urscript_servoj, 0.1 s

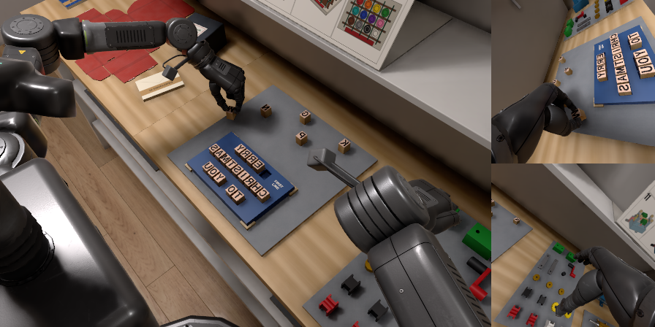R joints 131 59 -111 128 -103 73 -109, 434 -210 1032, 0 0 -100, 100 0 0, 96, tips 15 -12 123, 21 106 124, 4 106 125, -13 107 122, -28 104 102. L joints 95 65 -106 86 121 -49 -54, 506 331 844, -1 1 -100, -50 87 1, 5, tips 15 -33 125, 15 -61 126, 7 -44 66, -9 -41 58, -21 -40 53. Torso joints 250. Base. Camera 115 -338 1612, 32 52 -79, 77 -63 -11
servoj([2.2944, 1.0215, -1.9409, 2.2341, -1.8039, 1.2827, -1.8951]) # right
rq_move(0) # right
set_thumb([0.015, -0.012, 0.123]) # right
set_index([0.021, 0.106, 0.124]) # right
set_middle([0.004, 0.106, 0.125]) # right
set_ring([-0.013, 0.107, 0.122]) # right
set_little([-0.028, 0.104, 0.102]) # right
servoj([1.6506, 1.1374, -1.8438, 1.5054, 2.1114, -0.8518, -0.9419]) # left
rq_move(242) # left
set_thumb([0.015, -0.033, 0.125]) # left
set_index([0.015, -0.061, 0.126]) # left
set_middle([0.007, -0.044, 0.066]) # left
set_ring([-0.009, -0.041, 0.058]) # left
set_little([-0.021, -0.040, 0.053]) # left
set_torso([0.250])
set_base([0.000, 0.000, 0.0000])

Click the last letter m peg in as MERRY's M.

servoj([1.7728, 1.1696, -1.9995, 1.6725, 1.8267, -0.6390, -0.3908]) # left
rq_move(255) # left
set_thumb([0.016, -0.042, 0.122]) # left
set_index([0.016, -0.053, 0.123]) # left
set_middle([0.007, -0.044, 0.065]) # left
set_ring([-0.010, -0.041, 0.057]) # left
set_little([-0.021, -0.040, 0.052]) # left
